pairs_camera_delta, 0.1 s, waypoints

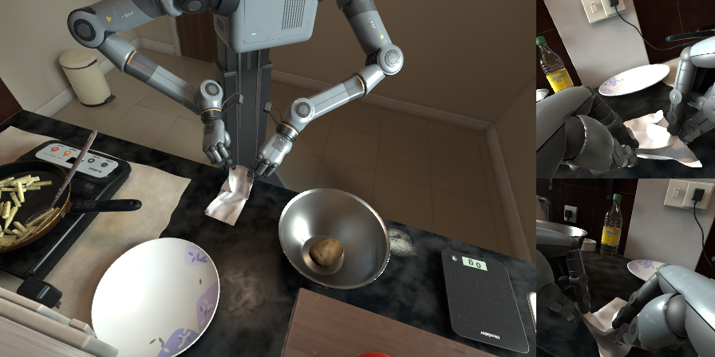R -111 -41 860, 37 82 43, -17 52 -84, 0, tips 15 41 125, 24 52 125, 6 44 66, -13 42 59. L -43 -17 850, -50 67 55, 24 -51 83, 0, tips 15 -41 125, 24 -53 126, 6 -45 66, -13 -42 59. Camera 1577, 7 -62 -78

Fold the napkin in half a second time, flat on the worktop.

R: position x=+0 y=+0 z=+3 rotation rx=-0.6 ry=-0.2 rz=+0.2 thumb thumb_x=+3 thumb_y=+10 thumb_z=-3 index index_x=-1 index_y=-10 index_z=-3 middle middle_x=+0 middle_y=+0 middle_z=+0 ring ring_x=+0 ring_y=-1 ring_z=+1 | L: position x=+1 y=+0 z=+3 rotation rx=-0.4 ry=-0.1 rz=+0.1 thumb thumb_x=+3 thumb_y=-10 thumb_z=-3 index index_x=-1 index_y=+10 index_z=-4 middle middle_x=+0 middle_y=+0 middle_z=+0 ring ring_x=+0 ring_y=+0 ring_z=+1
